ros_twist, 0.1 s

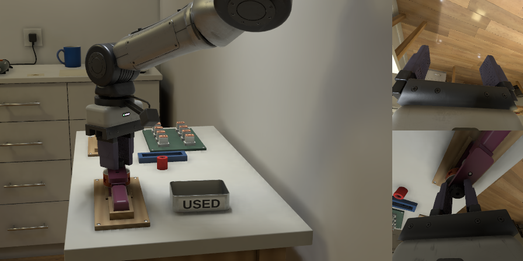R 353 -410 59, 0 0 -100, -56 83 0, 25. L 444 -68 212, 0 0 -100, 0 100 0, 94. Camera -576 -236 344, 92 -32 -24, -33 -94 1

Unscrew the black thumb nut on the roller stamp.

right_twist: {linear: {x: -0.001, y: 0.000, z: 0.000}, angular: {x: -0.03, y: -0.03, z: 1.96}}
right_gripper: {position: 0.000}
left_twist: {linear: {x: 0.000, y: 0.000, z: 0.000}, angular: {x: 0.00, y: 0.00, z: 0.00}}
left_gripper: {position: 0.094}
